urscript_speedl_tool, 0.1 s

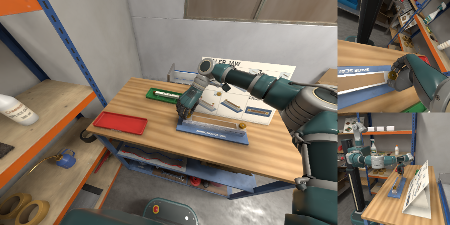R 96 426 362, 1 100 1, -75 1 -66, 28, tips 16 25 124, 21 70 125, 4 68 125, -13 65 121, -28 67 109. Base. Camera 513, 0 75 66, 100 0 0

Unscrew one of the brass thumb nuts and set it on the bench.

speedl(in_tool([0.000, 0.004, 0.006, 0.03, -0.04, 1.96]), a=5)
rq_move(174)
set_thumb([0.000, 0.000, 0.000])
set_index([0.000, 0.000, 0.000])
set_middle([0.000, 0.015, 0.000])
set_ring([0.000, 0.039, 0.000])
set_little([0.000, 0.028, 0.000])
set_base([0.000, 0.000, 0.00])
